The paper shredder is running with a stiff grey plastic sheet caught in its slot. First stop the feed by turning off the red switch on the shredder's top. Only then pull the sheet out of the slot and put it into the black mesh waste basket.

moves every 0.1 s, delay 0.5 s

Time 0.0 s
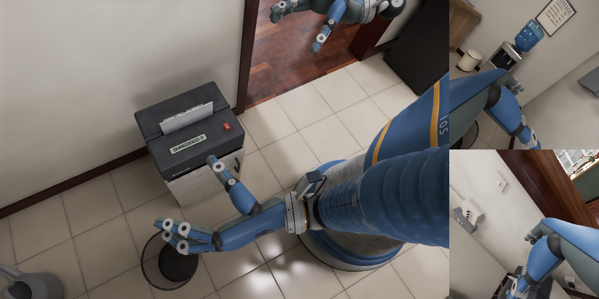C566 R558660427425528441436488576154t526483696i537667699m507668700r478668694e696590500 L480654289422522558559495581154t526517696i537333699m507332700r478331694e554541259

R501498499 L501499499
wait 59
Rt508504502i500504498m500501500
Rt554537502i502520491m500513498r500505499
Rt590585482i506543475m500535492r498521493
Rt583625450i509556462m501558477r495540481
Rt522635427i508543465m501552474r493544474
Rt477597442m501536475
Rt467549471m500517484r497519484
Rt485512495i498499500m500506494
Rt495490509i490468525m499470521r500492507
Rt489468519i484418541m499385531r503428532
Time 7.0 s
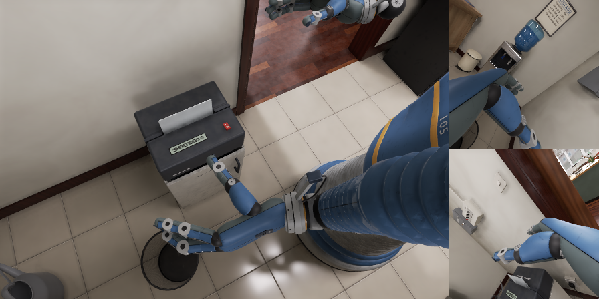C566 R558660427424528441436488576115t621565678i542705678m507706690r476692686e696590500 L480654289422522558559495581154t526517696i537333699m507332700r478331694e554540259

Rt473447517i489380529m502340478r508360504
Rt454434501i497397506m504375430r510364441
Rt456445489i501443494m504448431r508422416
Rt469465488i501482495
Rt483486492i499503500m500499491r501498482
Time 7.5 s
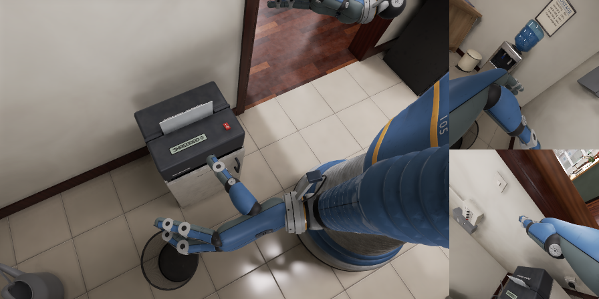C566 R558660427424528441436488576039t598658626i542711673m508735672r470724663e696590500 L480654289422522558559495581154t526517696i537333699m507332700r478331694e554541259

Rt485491495i498509502
Rt485490496i498512502 Lt500499500i500501500m500501500r500501500
R500499498t486492495i497513502r500500499 L499499502499502501500t500491502i500509501m500509500r500509500
R497500495501501499500t486489497i497514502 L496500507498505501500t500488502i500513501m500512500r500512500
R493503491503502498500t494494496i498506501 L492502515496510502500t500484501i500514500m500512500r500512500
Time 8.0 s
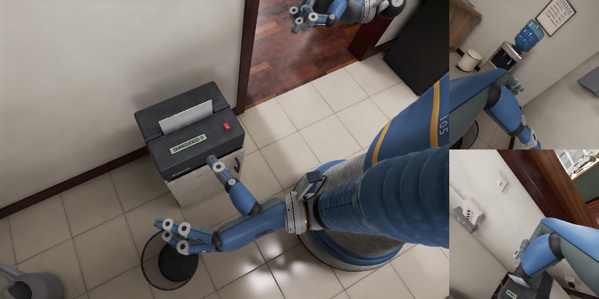C566 R558660426425529441436488576000t556582636i533568695m510570623r481565609e696590500 L480654289422522558559495581154t526517696i537333699m507332700r478331694e554541259

R489505487504503497500t495496497i499501501 L489504523494514503500t500489500i500512500m500512500r500512500
R485508483505504496500 L487506529492517504500t500491499i500512500m500512500r500512500
R481511480505504495500t497500498i500497500 L486506533491518505500t500490499i500513500m500512500r500512500
R479512477506504495500i500496499 L484505534491519505500t500488500i500512500m500512500r500512500e495511520
R478513475507505494500 L484505534490519505500t500488500i500512500m500512500r500512500
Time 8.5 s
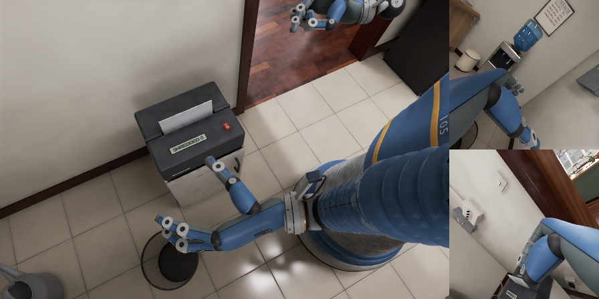C566 R557660426424529441436488576000t543573633i532579696m510570620r482565607e694589500 L479654290423522560560496580142t527509698i537343700m507341700r478340694e553541259

R477513474507505494500i500498500 L484504534490519505500t500488500i500512500m500512500r500512500
R477514474507505494500t499501499i500498501 L485504534490519505500t500490500i500511500m500512500r500512500
R476514474507505494500i500497500 L485505535490519505500t500490500i500505500m500511500r500510500
R477514475508505494500i500498500 L484504535490519505500t500493500i500503500m500505500r500505500e495513518
R476513474508505494500i500501500 L484504536490519505500t500498500i500502500m500503500r500503500e496513520
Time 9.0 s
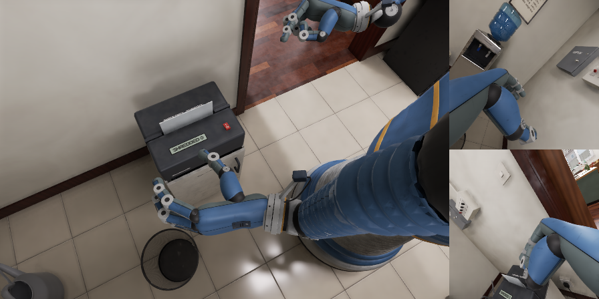C566 R550665420423537448440486579000t538569630i532578697m510570620r482565607e668582497 L474657304439525575579509561103t527490698i537364700m507360700r478359694e551545265

R477513474507505495500 L484504536490518505500t500502500i501500500m500501500e496513519
R476514475507506495500i500501500 L484504536491518505500t500498500i500503500m500502500e495516518
R477514475507505494500 L484503537491518505500t500498500i500501500m500501500
R476514475507505494500i500498500 L484503537490518505500t500496500i500503500m500501500
R476514475507505494500 L483502538490518506500t500499500i500499500m500499500
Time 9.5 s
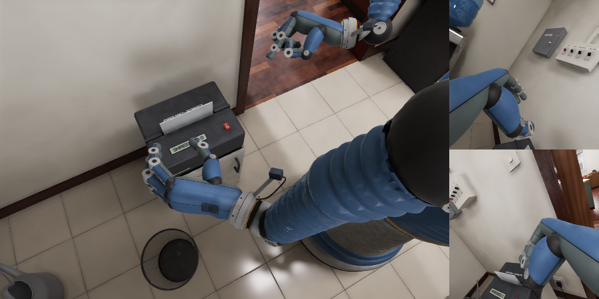C566 R539673410424550459445484582000t537570629i532575698m510570620r482565607e636578484 L468660321463533587592523531071t527474698i537377700m507377700r478376694e549549272

R476514475507505494500i500499500 L484503538490518506500
R476513475507505494500i500501500 L483503539491518506500
R477513475507505494500e469511462 L484503539490517506500
R477514475507505495500 L484502540491517506500
R478514476507505495500i500501501 L484502540491517506500
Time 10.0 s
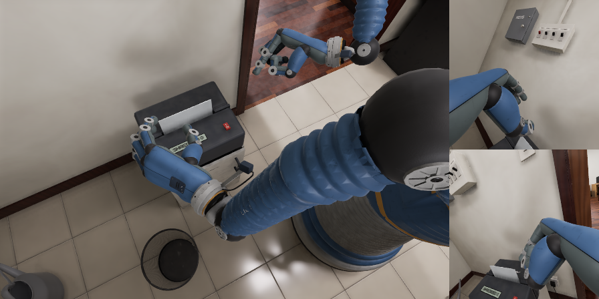C566 R528681400426561471451479585000t537570629i532576698m510570620r482565607e612579466 L461664338488544589595532497067t527472698i537380700m507379699r478377694e547556279

R478513478507505495500 L484503540491517506500
R481511480506504495500i500501500 L485503539491516507500
R484509484504503496500 L486502538492515507500
R488506487503502497500i500499500 L488501533494512506500
R492504491502501498500i500498500 L492500526496509505500
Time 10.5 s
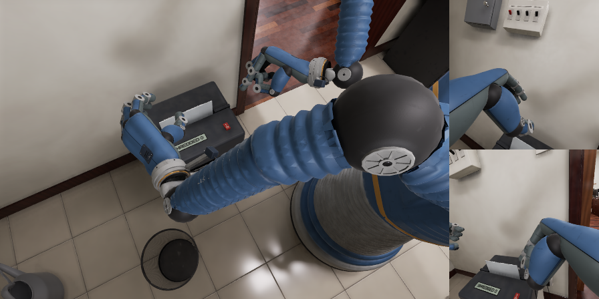C566 R517688389430570485456475586000t536569629i532576698m510570620r482565607e596583448 L455667355512556582586536463068t527472698i537379700m507378700r478377694e544566285

R495502494502501499500i500499500 L496499517498504504500
hold
R501499499i500501500
L502498501
L502498501
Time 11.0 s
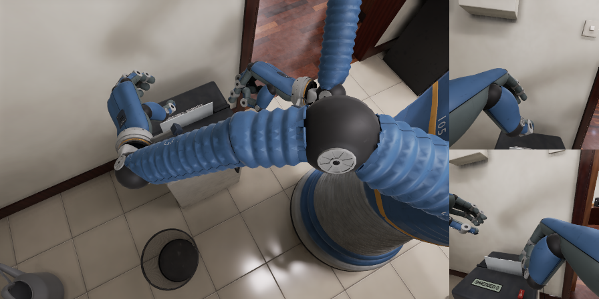C566 R508694382435576496460471587000t537570629i532577698m510570620r482565607e587587433 L449670371530569566568534435068t527472698i537378700m507378700r478377694e540585291

hold
L501498500500500500500
R501498500
R501497500
hold
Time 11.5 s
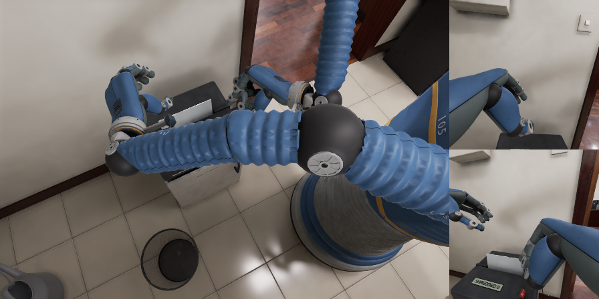C566 R507695380436576498460469587000t537570629i532577698m510570620r482565607e586587430 L448671375530571564564534432068t527472698i537378700m507378700r478377694e540590292

hold
R502498500
hold
hold
hold
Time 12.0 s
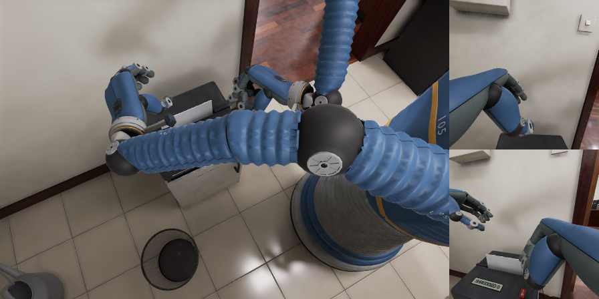C566 R507695380436576497460469587000t536569629i532576698m510570620r482565607e586587430 L447671376530571564564534432068t527472698i537378700m507378700r478377694e540590292

hold
hold
R501501501 L503501500
R501507501e500512502 L503506500e497525498
R501515500e500520502 L503514500e496533499
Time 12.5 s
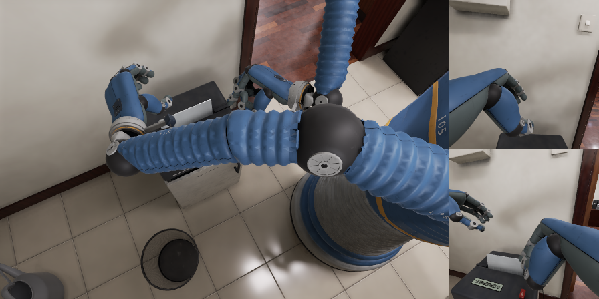C566 R507695380436576497460469587000t536569629i532576698m510570620r482565607e586587430 L447671376530571564564535432068t527472698i537378700m507378700r478377694e540590292

R501523500e500528502 L502523500e497541498
R501527500e499531501 L502528500e496545497
R501531500e499534500 L502531500e495548496
R501531500e499534500 L502530500e496547496
R501529500e499532500 L502528500e496545496
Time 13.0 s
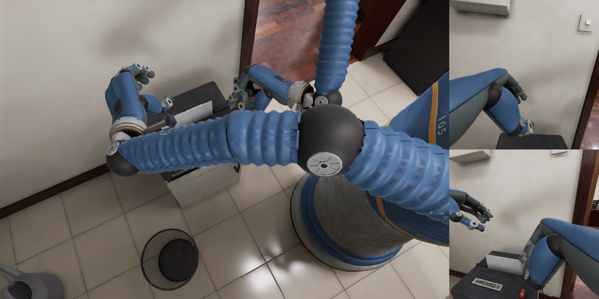C566 R507696380436576497460469587000t536569629i532576698m510570620r482565607e586588431 L448671376530571564564535432068t527472698i537378700m507378700r478377694e540591292

R501526500e500530501 L502524500e497542497
R502525500e500529501 L502524500e497542497
R501525500e500529502 L502524500e497542497
R501526501e500530501 L502526500e497543497
R501526501e500530502 L502525500e497542497
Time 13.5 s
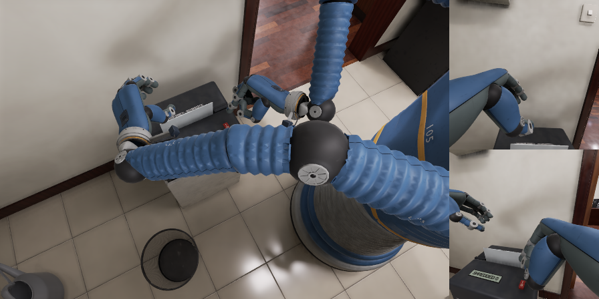C566 R507709380436577497460470587000t536569629i532576698m510570620r482565607e586601430 L448685376530571564564534432068t527472698i537378700m507378700r478377694e539604293

R501525500e500529502 L502524500e497541497
R501521500e501527502 L502521500e497539498
R501516500e501522502 L502515499e497533498
L502508500
hold
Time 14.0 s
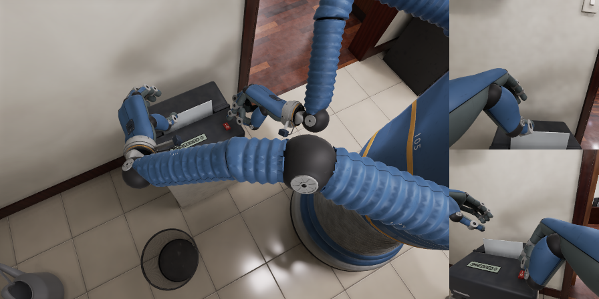C566 R507722380436576497460469587000t536569629i532576698m510570620r482565607e586616430 L447698376530571564564534432068t527472698i537378700m507378700r478377694e539619292

hold
hold
hold
hold
hold
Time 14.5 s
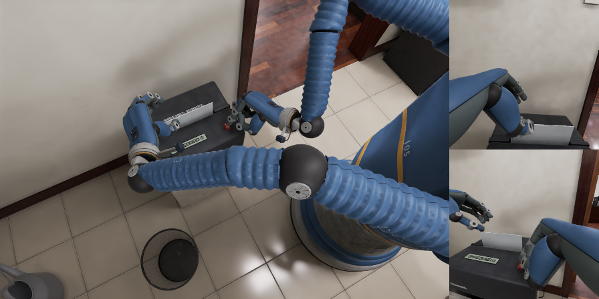C566 R507731380436576497460469587000t536569629i532576698m510570620r482565607e586623431 L447706376530571564565535432068t527472698i537378700m507378700r478377694e540627293

R501499500
Lt500497500i500503500m500503500r500503500
R501501499 Lt500496500i500505500m500505500r500505500
R501502498499499500500 Lt499496500i500505500m500505500r500505500
R501503497 Lt499496500i500504500m500504500r500504500
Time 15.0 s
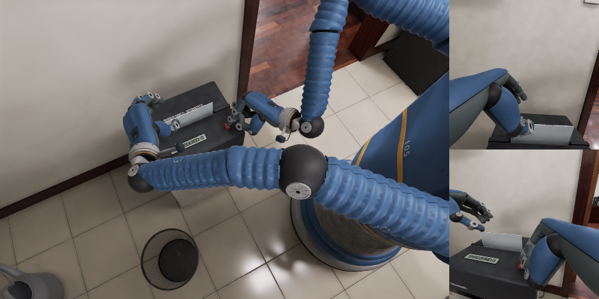C566 R507731380436576497460469587000t536569629i532576698m510570620r482565607e586623431 L447707376530571564564534432068t527472698i537378700m507378700r478377694e540627293

R500503498 Lt500499500i500501500m500501500
R500504497 Lt501493499i500504499m500502499
R500504497 Lt500499500i500501500m500501500
R501504497 Lt500495500i500503500m500502500
R501504498 Lt499500500i500499500m500499500
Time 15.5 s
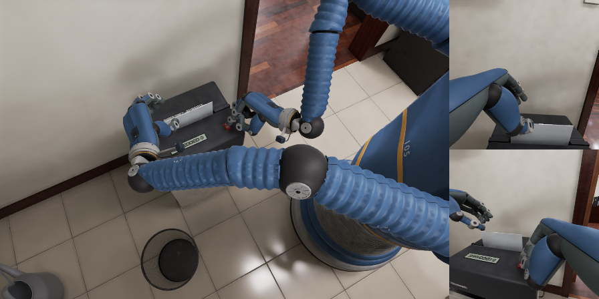C566 R507731380436576497460470587000t536569629i532576698m510570620r482565607e586623431 L447706376530571564564535432060t527468698i537383700m507382699r478382694e540627293

R501505498 Lt500501500i500499500m499500500
R501505499
R501505500
R501505500
R501507501i499502501 Lm501500500
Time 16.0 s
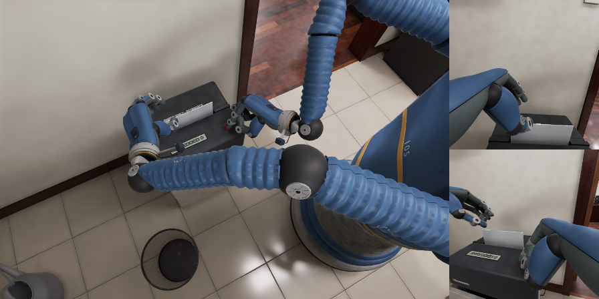C566 R507734378436576496460470586000t536569629i532576698m510570620r482565607e585625429 L447707376530571564564535432051t527463698i537387699m507385699r478384694e540627293

R501499500 L502498500
R501499501
hold
Ri500499500
hold
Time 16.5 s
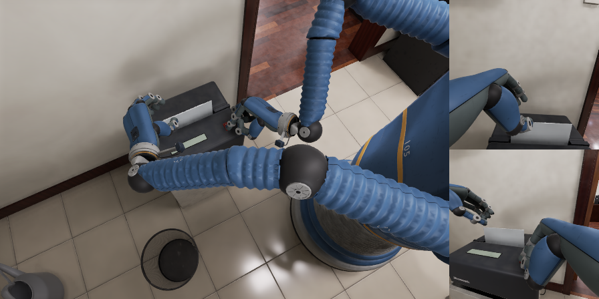C566 R507736378435576496460470586000t536569629i532576698m510570620r482565607e584627429 L448706376530571564564535432053t526464698i537386699m506385699r478384694e540627293

Ri500501500
R501499500
R502493500 L502503500
R502483500i499502501 L502510500
R506472498 L502519500
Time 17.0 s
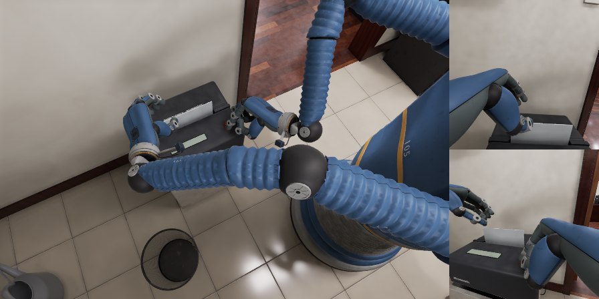C566 R507735378435576496460470586000t537570629i532577698m510570620r482565607e585627429 L447707376530571564564535432053t526464698i537386699m507385699r478384694e540627293

R511464495i500501500 L502525501
R521465490i500499500 L502528501
R529468486 L503529501
R536475482e500491493 L503528501
R539480480e498495491 L504526501
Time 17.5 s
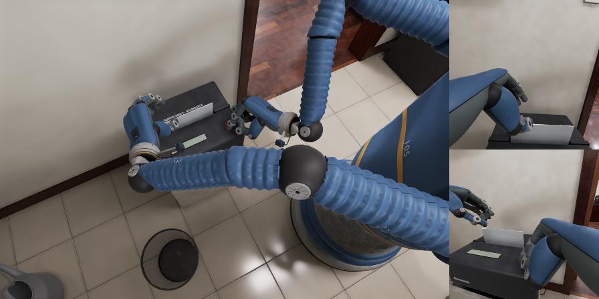C566 R507734378436576496460470586000t537570629i532576698m510570620r482565607e585625429 L448708376530571564564534432053t527464698i537386699m507385699r478384694e539628293

R536486482e497493485 L504523501
R529490485e497486479 L504519501
R518494490e498485481 L504512501
L503505500
hold
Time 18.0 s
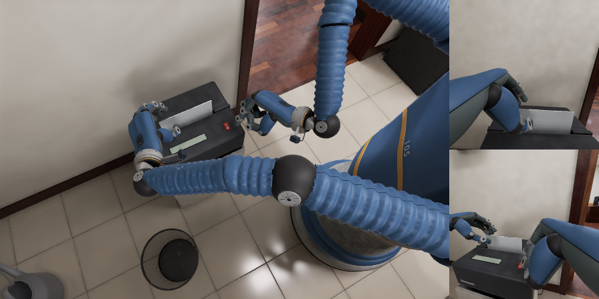C566 R516720373436576496459470586000t537570629i532577698m510570620r482565607e587615429 L448721376531571564564534431053t527464698i537386699m507385699r478384694e538639291

R501499501
hold
hold
hold
hold
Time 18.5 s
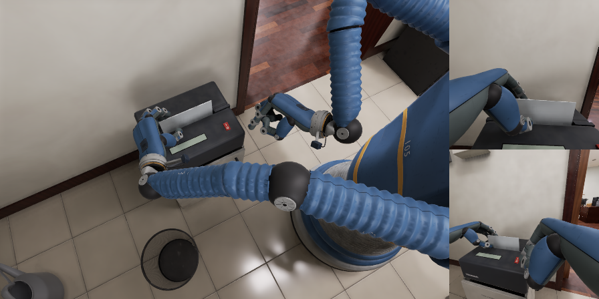C566 R527715367435576496460470586000t537570629i532577698m510570620r482565607e586610421 L449729377530570564564535432053t527464698i537386699m507385699r478384694e538645291

L503496500
L504495500
hold
hold
hold
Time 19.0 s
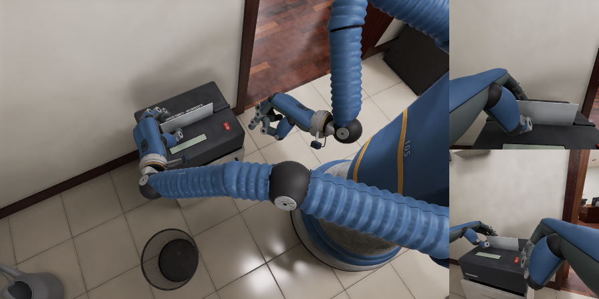C566 R527716368436576496460470586000t537570629i532577698m510570620r482565607e586610422 L448729377530571564564535432053t527464698i537386699m507385699r478384694e538645291

hold
hold
hold
Lt501490500i500505500m499505501
Lt500488500i502507499m499509498
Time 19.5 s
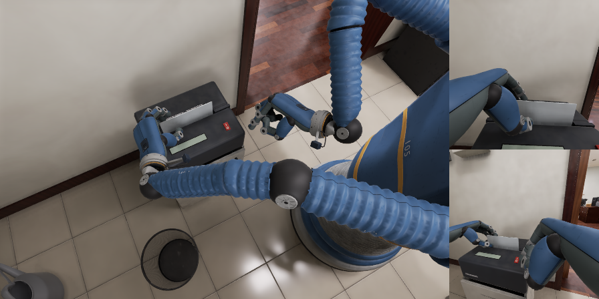C566 R527716368436576496460470586000t537570629i532577698m510570620r482565607e586610422 L449728377530571564564535432053t527464698i537386699m507385699r478384694e538643291

Lt503476495i502511498m500510497
L502498500t504476493i502510498m501510497
Lt504476492i501510497m501510496
Lt504477490i500510497m501510496
Lt504478489i500510497m500509496
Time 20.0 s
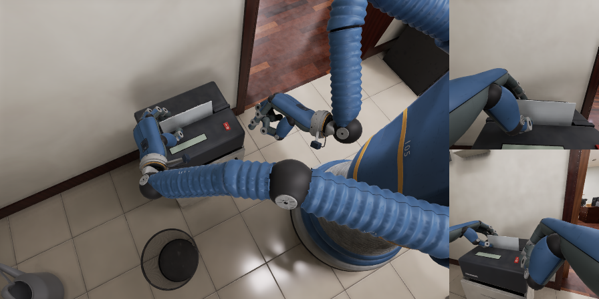C566 R527716368436576496460470586000t537570629i532577698m510570620r482565607e586610422 L449728377530571564564535432050t527462698i537387699m507386700r478384694e538644291

Lt504479488i499510497m500509496
Lt503479487m500509495
Li499510496
hold
Lt502482490
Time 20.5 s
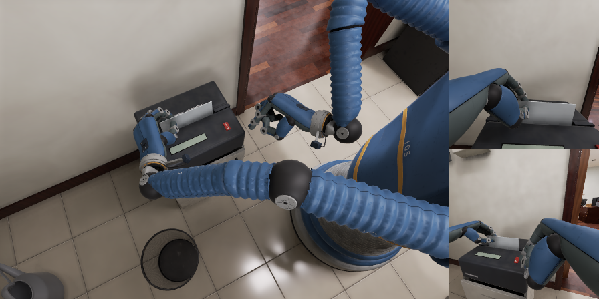C566 R527716368436576496460470586000t537570629i532577698m510570620r482565607e586610422 L449729377530571564564534432000t532427688i540403696m508402694r478384694e538644291

Lm501510496
L502496500
L502490500
L502480500
L502468500
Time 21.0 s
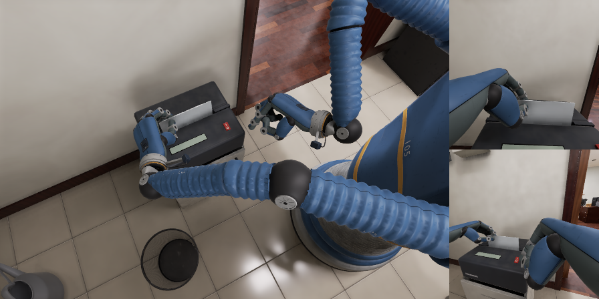C566 R527716368436576496460470586000t537570629i532577698m510570620r482565607e586610422 L449729377530571564564535432000t533423685i540402696m507402694r478384694e538644291

L502458500
L502453500
L502451499
L502451497
L502451494499501501500
L502453482498500504500
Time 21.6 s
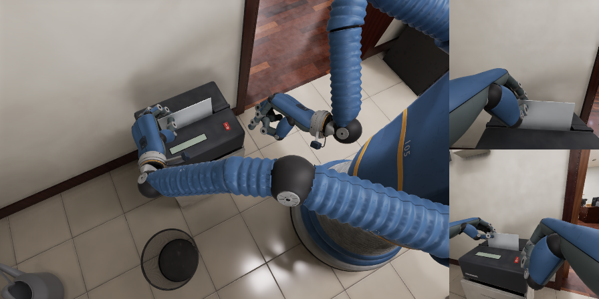C566 R527716368436576496460470586000t537570629i532577698m510570620r482565607e586610422 L449722377530570565564535432000t533423686i540402696m508402694r478384694e538639292

L502456468497500507500
L502463453496499509500
L501469444496499511500
L501474440495499512500
L501476439495499512500
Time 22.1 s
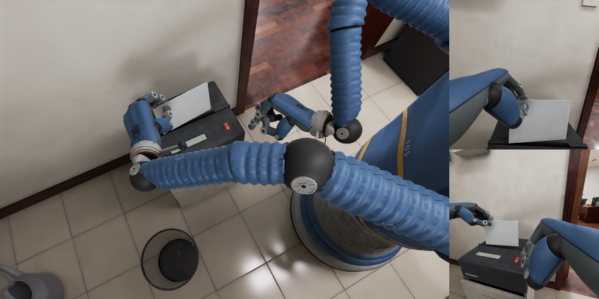C566 R527716368436576496460470586000t537570629i532577698m510570620r482565607e586610421 L449699374528572564564536432000t533423686i540401696m508404693r478384694e542618294

L502480438493500512500
L502485436492500512500
L501492436491499513500
L501499437490498513500
L502509438489498513500
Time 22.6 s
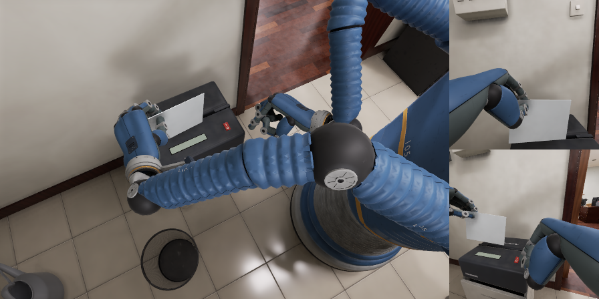C566 R527716367436576496459470586000t537570629i532577698m510570620r482565607e586610422 L448687353513578561560543433000t533423686i540401696m508404693r478384694e547600290

L502518441487498513500
L502528445486498513500
L501535450485497512500
L502543456485497511500
L502549460485496510500
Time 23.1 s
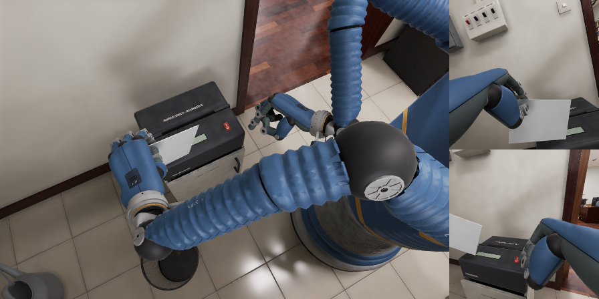C566 R527716367436576496459470586000t537570629i532577698m510570620r482565607e586610422 L447683324493585552553547430000t533423686i540401696m508404693r478384694e551586283

L502554466485496510500
L502557470484496509500
L503559474484496508500
L503560475485495508500
L503561476485495508500
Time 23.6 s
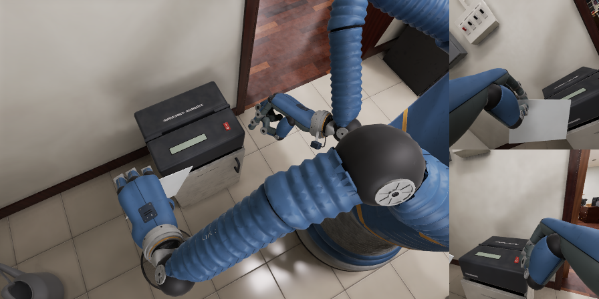C566 R527716367436576496460470586000t537570629i532577698m510570620r482565607e586610422 L445698300472590534548543424000t533423686i540401696m508404693r478384694e552584281

L502562476485495509500e486546519
L502561477485496509500e487550520
L503561476485496509500e488554520
L503561476486496509500e489557518
L503560477486496508500
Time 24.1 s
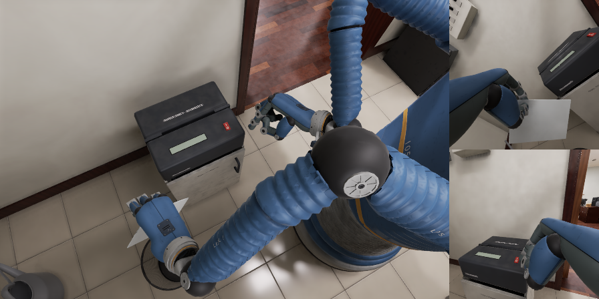C566 R527716368436577496460470586000t537570629i532577698m510570620r482565607e586610422 L445723286458590512548533419000t533423686i540401696m508405693r478384694e548594285

L502555478487496508500
L502547482488496507500
L502535487491497506500
L502525491493498504500
L502513495
